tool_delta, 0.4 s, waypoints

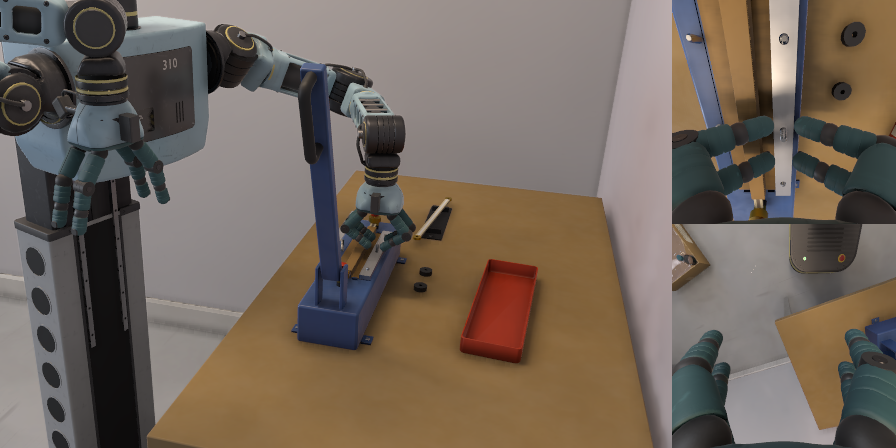R -269 336 854, 0 100 0, 57 0 82, 112, tips 19 -66 131, 19 66 131, -19 66 131, -19 -66 131. L 94 558 1229, 0 100 0, 97 -1 -26, 15, tips 19 16 109, 19 -16 109, -19 -16 108, -19 16 109. Base. Camera 640, 1 38 92, 100 -3 0

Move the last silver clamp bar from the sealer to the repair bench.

R500500500 L502500513i500500500m500500500r500500500
